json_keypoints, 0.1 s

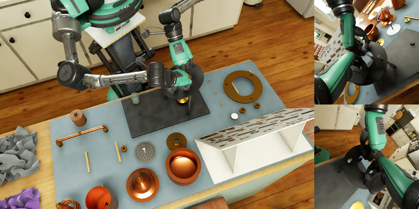R 534 -110 177, 2 -3 -100, -1 100 -3, 0, tips 18 44 105, 17 60 113, 6 45 64, -10 42 57, -21 41 52. L 479 -34 176, 7 10 -99, -87 49 -1, 0, tips 21 -64 94, 18 -59 112, 6 -46 63, -10 -43 56, -22 -42 51. Base. Camera 889 -482 929, -41 31 -85, 69 72 -7
{"right": {"points": [531.2, -106.1, 297.4, 533.8, -119.5, 177.8, 533.6, -99.5, 177.2], "thumb": [17.8, 43.7, 104.8], "index": [17.3, 59.8, 113.0], "middle": [6.3, 44.6, 64.5], "ring": [-9.8, 42.1, 57.2], "little": [-21.4, 41.1, 51.8]}, "left": {"points": [471.1, -45.9, 295.1, 470.4, -28.8, 175.9, 487.9, -38.5, 176.1], "thumb": [21.3, -63.9, 94.4], "index": [17.9, -59.2, 112.2], "middle": [6.1, -45.9, 63.1], "ring": [-10.1, -43.1, 55.8], "little": [-22.0, -42.1, 50.8]}, "base": [0.0, 0.0, 0.000]}

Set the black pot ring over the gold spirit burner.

{"right": {"points": [527.7, -113.3, 299.7, 530.6, -127.0, 180.1, 530.5, -107.0, 179.5], "thumb": [22.0, 66.0, 86.9], "index": [26.8, 25.2, 80.5], "middle": [6.3, 44.0, 65.5], "ring": [-10.0, 41.5, 58.8], "little": [-21.1, 40.6, 53.6]}, "left": {"points": [461.5, -43.3, 297.8, 461.0, -26.0, 178.6, 478.4, -35.8, 178.9], "thumb": [19.3, -53.7, 102.5], "index": [22.3, -40.2, 100.6], "middle": [6.1, -46.9, 60.2], "ring": [-10.2, -44.2, 53.8], "little": [-21.9, -42.6, 49.8]}, "base": [-0.1, 0.2, 0.000]}
